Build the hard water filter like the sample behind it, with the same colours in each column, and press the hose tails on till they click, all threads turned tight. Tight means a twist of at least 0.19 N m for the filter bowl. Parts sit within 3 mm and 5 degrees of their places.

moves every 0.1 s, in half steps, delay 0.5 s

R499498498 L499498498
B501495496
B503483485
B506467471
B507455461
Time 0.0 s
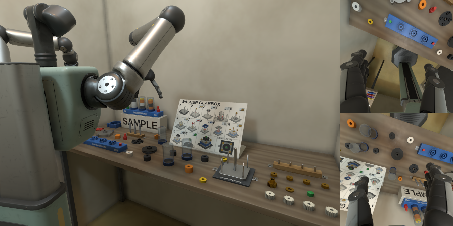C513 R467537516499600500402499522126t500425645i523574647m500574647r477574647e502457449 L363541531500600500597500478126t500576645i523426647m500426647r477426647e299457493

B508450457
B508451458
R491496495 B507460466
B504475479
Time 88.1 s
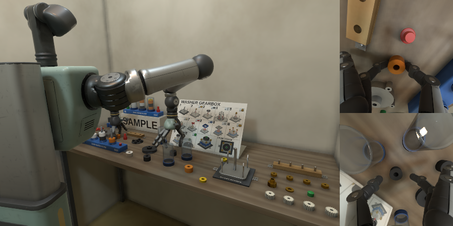C513 R500602500499599487404495471062t500459645i523601631m500538647r477602629e529501449 L405613576501600504478504403034t500527645i523400632m500475647r477401632e352513529

L462424440500522500500i500506504r500503502
L459434433497524499500i500505503
L456438427497524499500i500505503e435454484
L456446425498522501500i500506504r500499499e442442475
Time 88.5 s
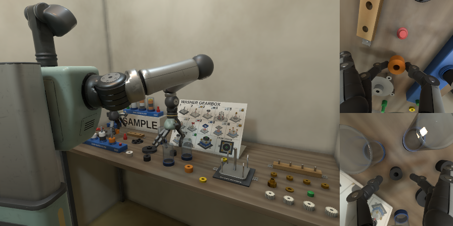C513 R500603500499599487404495471062t500459645i523601631m500538647r477602629e529501449 L404601573501600505474505404032t500526645i523403634m500477646r477406637e348507529

L455452424498522501500e445446473
L464474439498518501500e455474482
L473496457498514501500e471494493
L484504478498508501500i500499499
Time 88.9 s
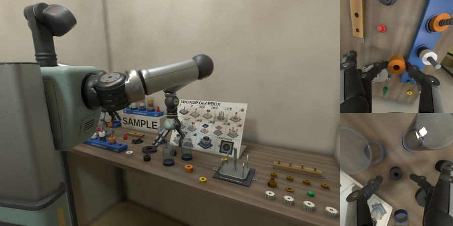C513 R500602500499599487404495471062t500459645i523601631m500538647r477602629e529501449 L396585560503600505457505410031t500526645i523411639m500477646r477412641e332495527

hold
hold
Li500502501
hold
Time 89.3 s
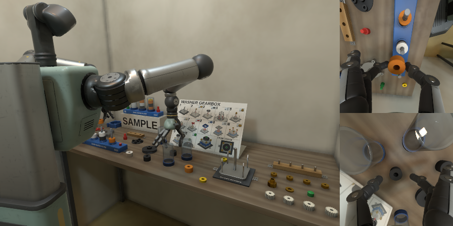C513 R500602500499599487404495471062t500459645i523601631m500538647r477602629e529501449 L388578546503600505444506417031t500526645i523416643m500477646r477415643e319485522

hold
hold
Li500502501
hold
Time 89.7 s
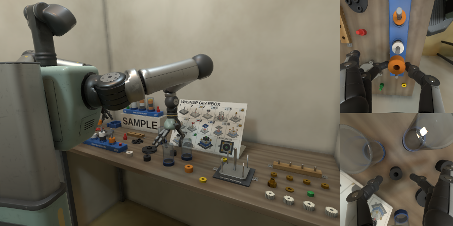C513 R500603500499599487404495471062t500459645i523601631m500538647r477602629e529501449 L387578544503600504442505419031t500526645i523415642m500477646r477415643e317485521

L499500498
L500502496
L504502494
L506502493
L506502493
L504504494
L504504494
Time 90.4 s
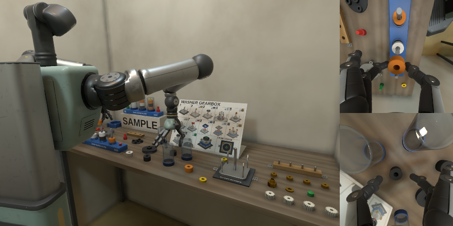C513 R500602500499599487404495471062t500459645i523601631m500538647r477602629e529501449 L387578544503600504442505419031t500526645i523418644m500477646r477415643e317485521

L506502493
L506502493
L504502494
L504504494
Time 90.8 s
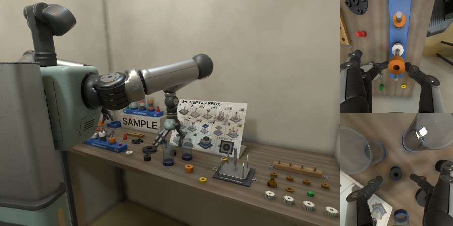C513 R500602500499599487404495471062t500459645i523601631m500538647r477602629e529501449 L388579543503600504442505419031t500526645i523419644m500477646r477415643e319485522

L502504495
L500506496
L497506499
L496506500
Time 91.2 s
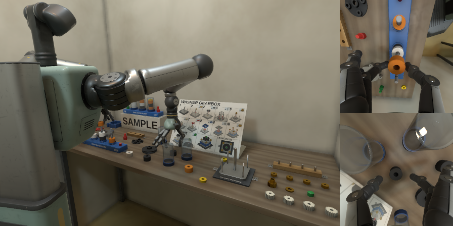C513 R500602500499599487404495471062t500459645i523601631m500538647r477602629e529501449 L390580542503600504442505419031t500526645i523419644m500477646r477415643e320486522

L496506500
L497506499
L499506498
L499506498
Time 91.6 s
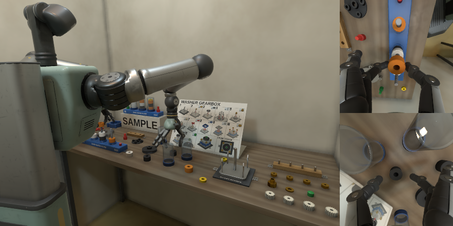C513 R500602500499599487404495471062t500459645i523601631m500538647r477602629e529501449 L391581542503600504442505419031t500526645i523419644m500477646r477415643e321486523

hold
hold
hold
L498514496
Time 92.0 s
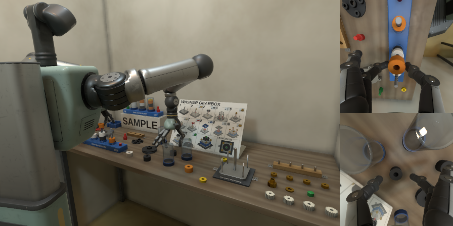C513 R500602500499599487404495471062t500459645i523601631m500538647r477602629e529501449 L390583542503600504442505419031t500526645i523419644m500477646r477415643e321487523

L498528496
L498532496
L499526498
L499516498
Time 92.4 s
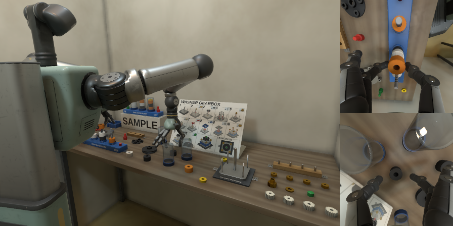C513 R500602500499599487404495471062t500459645i523601631m500538647r477602629e529501449 L391584542503600504442505419031t500526645i523419644m500477646r477415643e321488523

hold
hold
hold
L497502499500498500500t500490497i500501500m500515495r500497498
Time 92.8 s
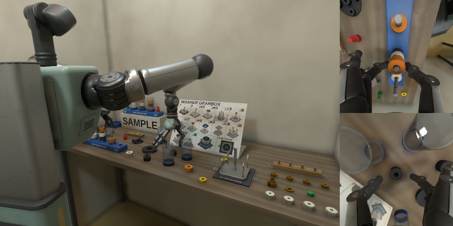C513 R500602500499599487404495471062t500459645i523601631m500538647r477602629e529501449 L391589542503600504442505419031t500526645i523419644m500477646r477415643e322491525

Lt500497499m500505499r500499499
Lt500501500i500499500m500499500r500499500
Li500499500
Lt500501500r500498499
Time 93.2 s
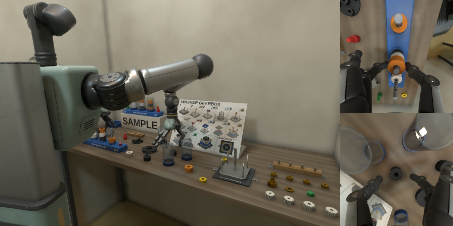C513 R500602500499599487404495471062t500459645i523601631m500538647r477602629e529501449 L391591542503600504442505419031t500526644i523419644m500477646r477415643e322492525

Lt500501500m500499500
Lt500503500i500498499m500497500r500498498
Lt500508500i500492495m500492500r500493495
Lt500511500i500489493m500489500r500490493
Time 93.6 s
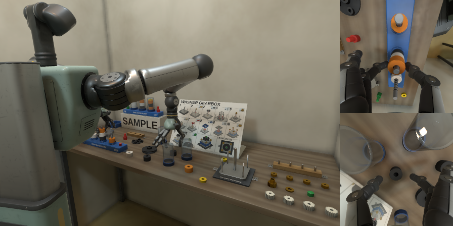C513 R500602500499599487404495471062t500459645i523601631m500538647r477602629e529501449 L391591542503600504443505418034t500527644i523418644m500476646r477417644e322492525

Lt500508500i500488492m500492500r500490493
Lt500504500i500488492r500487490
Li500490492
R496504502t500503500i500502498m500497500 L497486499t500503500i500493494m500497500r500492494e500488496
R495516504t500505500m500495500 L497466499t500504500m500496500e501476491
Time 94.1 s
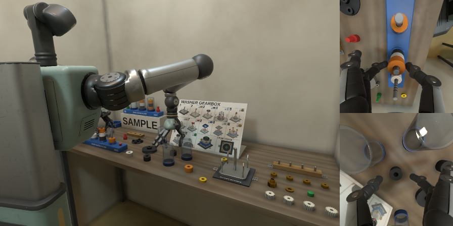C513 R500602500499599487404495471062t500459645i523601631m500538647r477602629e529501449 L391591542503600504443505418040t500530645i523416643m500472646r477415643e322492525

R493528505 L483454507m500497500
R494540502t500505500m500495500 L457452522i500496496r500496496
R496542502t500505500m500495500 L434460539498500501500
R497532499t500505500m500495500 L420476547r500497497
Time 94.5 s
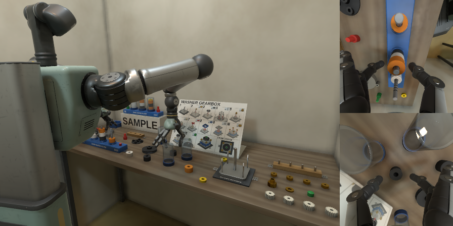C513 R500602500499599487404495471062t500459645i523601631m500538647r477602629e529501449 L391591542503600504443505418055t500537645i523401633m500465646r477406636e322492525

R497518499t500505500m500495500 L414486549498500501500e454496484
Rt500505500m500495500 L412490550496500502500
Rm500495500 L415490551
Rt500505500m500495500 L414492553499502503500
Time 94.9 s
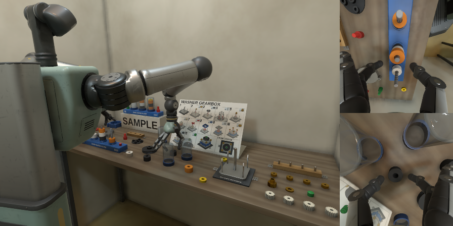C513 R499609501499599487404495471053t500463645i523600632m500534647r477602629e529504452 L387583544503600504443505418061t500540645i523401632m500462646r477400632e318487522

Rm500495500 L415492551
R497502497t500505500m500495500 L416492548499500503500e484498492
Rm500495500 L423492543e491498495
Rt500501500m500499500 L444492532e497500499
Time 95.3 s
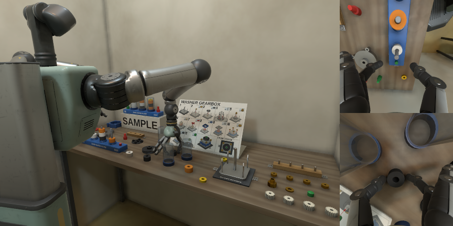C513 R499613501499599487404495471043t500468645i523600632m500528647r477602629e528506454 L369579555502600502443503418062t500541645i523401632m500462646r477398629e307486519

Rt500505499i500502498m500492497r500498502 L465496519501500502500
Rt500511497i500499501m500485494r500496504 L486498508
Rt500514496i500495504m500481493r500494505
Ri500493505m500483494r500494505 L501498497
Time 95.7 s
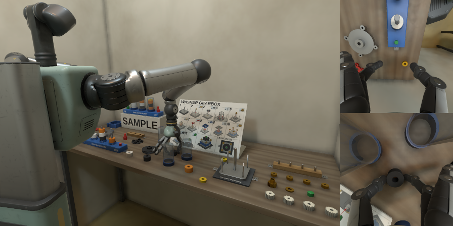C513 R499613501499599487404496471035t500470645i523600632m500523647r477602629e528506454 L351577567501600500442501418062t500541645i523401632m500462646r477398629e300487516

Ri500493505r500494505
Ri500493505m500483494r500494505
Ri500493504r500493505
Ri500494504 L501498497
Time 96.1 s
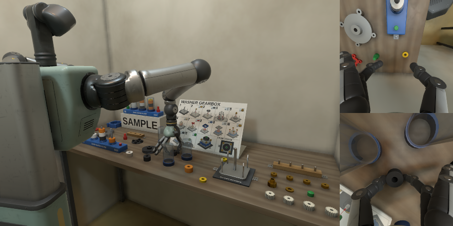C513 R499613501500599487404496471032t500470645i523599632m500520646r477601630e528506454 L342577572501600500442500418062t500541645i523401632m500462646r477398629e298487515

hold
Ri500495502r500496502
Ri500498501r500496502
Ri500498501r500495503
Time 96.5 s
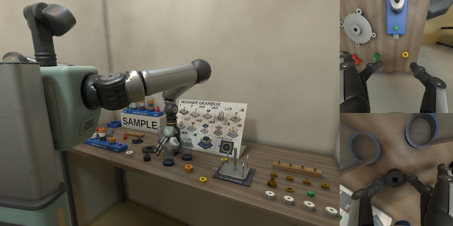C513 R499613501499599487404496471031t500471644i523591638m500520646r477595636e528506454 L342577572500600500442500418062t500541645i523401632m500462646r477398629e298487515

R497498497i500496502r500495503 L500500494
R491476499i500497501 L497500482
R480452504 L492498466
R451440516500498500500t500511497i500498501m500486495r500499500e480466526 L487496449
R420442527500496500500t500507499i500497501m500492498e465462551 L485498439
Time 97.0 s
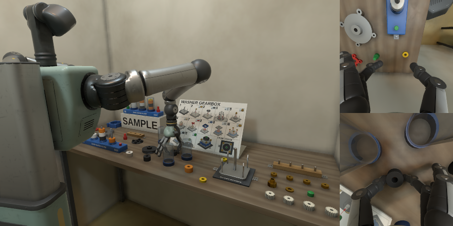C513 R499613501499599487404496471031t500471644i523583643m500520646r477586641e528506454 L343576572500600500442500418062t500541645i523401632m500462646r477398629e298487515

R404450536500496500500t500506499i500498501m500494499e455468564 L486500447
R401460537500496500500i500500499r500499500e451476568 L490500465
R401464537i500502499m500492498e444478569 L494500481
R402466535500496500500e441478566
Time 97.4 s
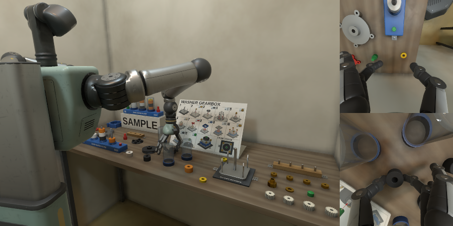C513 R497609502499599487404495471031t500471644i523580644m500520646r477582644e528504453 L342577569500600500442500418062t500541645i523401632m500461646r477398629e295487514

R400466535501496502500e434482565 L501498497498500501500
R398464536501496502500e425468560 L501498497
R404464534e418460552
R402464535502496499500e417468550
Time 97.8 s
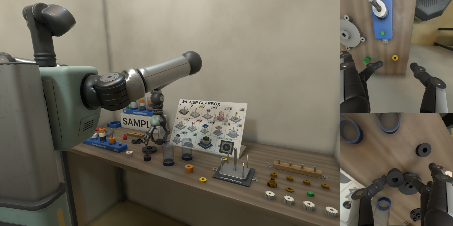C513 R478598509500599487405495468033t500471644i523578645m500521647r477581644e520497465 L339577558500600501442501418062t500541645i523401632m500461646r477398629e287487509

R404466534501496502500e419480545
R402466535501496502500e417486541
R403464537501496502500e410486538
R402464535501496502500e399474529
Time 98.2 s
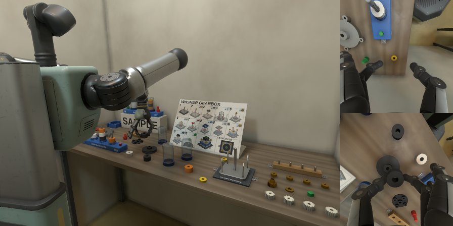C513 R459591516500599487406495466032t500471644i523580644m500521647r477580644e505491479 L339577557500600500442500418062t500541645i523401632m500461646r477398629e287487509

R402468535502496499500e396476522
R407476532502496499500e400492520
R424492525e419506519
R452510516501498502500m500490497
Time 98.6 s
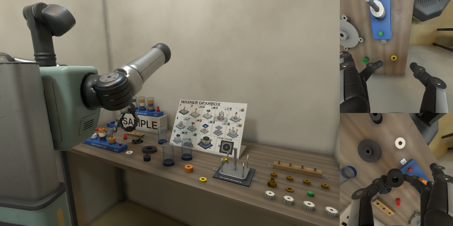C513 R434583525500599487407495463032t500471644i523580644m500521647r477580644e487485489 L339577557500600500442500418062t500541645i523401632m500461646r477398629e287487509

R477510507i500499500m500491497r500499500
R496502502
Ri500501500r500501500
Ri500501500r500501500
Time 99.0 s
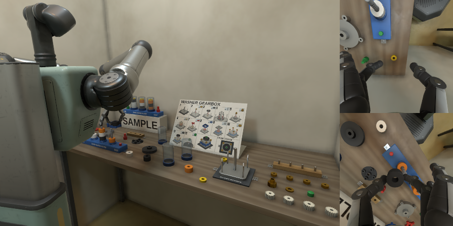C513 R412576533501599487409496460032t500471644i523580644m500521647r477580644e464481494 L339577557500600500442500418062t500541645i523401632m500461646r477398629e287487509

hold
hold
R505500496
R507500495
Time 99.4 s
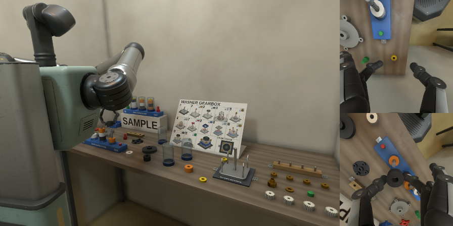C513 R405578536501599487409495459032t500471645i523579644m500521647r477579644e458482496 L339577558500600500442500418062t500541645i523401632m500461646r477398629e288487509

hold
hold
hold
hold
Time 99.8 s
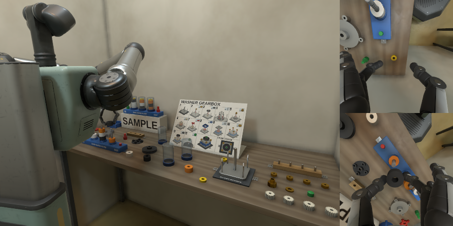C513 R405578536501599487409495459032t500471645i523580644m500521646r477580644e458482496 L339577557500600500442500418062t500541645i523401632m500461646r477398629e287487509

hold
hold
hold
hold
R503498497
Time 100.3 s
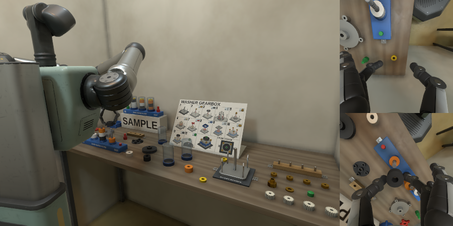C513 R406578535500599487409495459032t500471645i523580644m500521646r477580644e458482496 L339577557500600500442500418062t500541645i523401632m500461646r477398629e287487509

R504500494
R504502490
R504502490
R506502489
R506502489
R504502490
R504502488
R504502488
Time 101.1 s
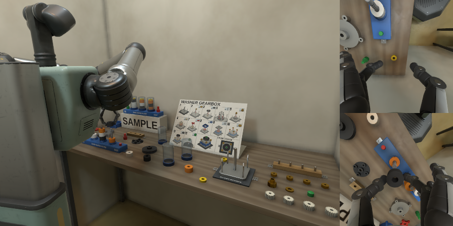C513 R406578535501599487409495459032t500471645i523580644m500521646r477580644e459483496 L339577557500600500442500418062t500541645i523401632m500461646r477398629e287487509

R504502490
R505502491
R503504492
R502506495
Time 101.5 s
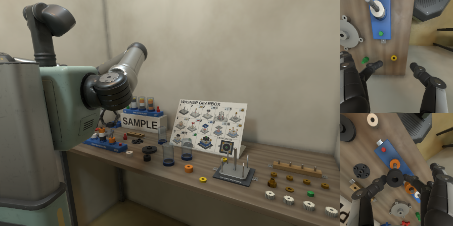C513 R407579533500599487409495459032t500471645i523580644m500521646r477580644e461483496 L339577557500600500442500418062t500541645i523401632m500461646r477398629e287487509

R501506497
R502506499
R502506499
R501506497
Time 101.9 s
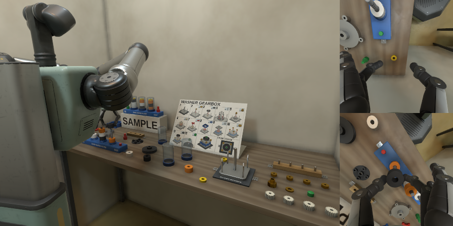C513 R408580531500599487409495459032t500471645i523580644m500521646r477580644e463483496 L339577557500600500442500418062t500541645i523401632m500461646r477398629e287487509

R501506497
R500506496
hold
hold
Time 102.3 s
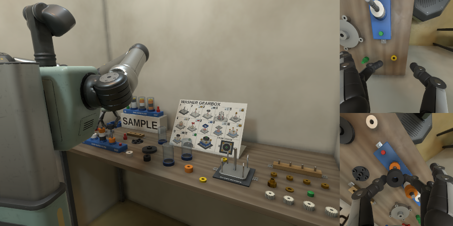C513 R408582531500599487409495459032t500471645i523580644m500521646r477580644e463484496 L339577557500600500442500418062t500541645i523401632m500461646r477398629e287487509

R503512497
R503528497
R503542497
R503550497
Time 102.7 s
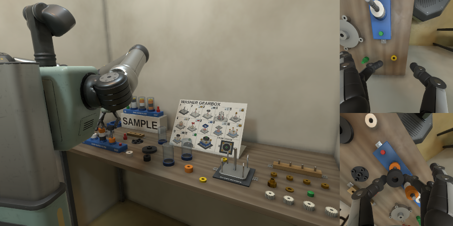C513 R408583531500599487409495459032t500471645i523580644m500521646r477580644e463485497 L339577557500600500442500418062t500541645i523401632m500461646r477398629e287487509

R501542497
R501530497
R503512497
R502504495
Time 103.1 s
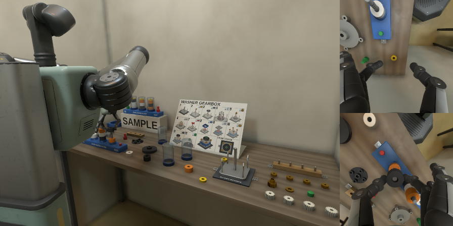C513 R408587531500599487409495459032t500471645i523580644m500521646r477580644e463487497 L339577557500600500442500418062t500541645i523401632m500461646r477398629e287487509

hold
Rm500492498
Rt500507499i500499500m500490497r500499500
Rt500506499m500492498
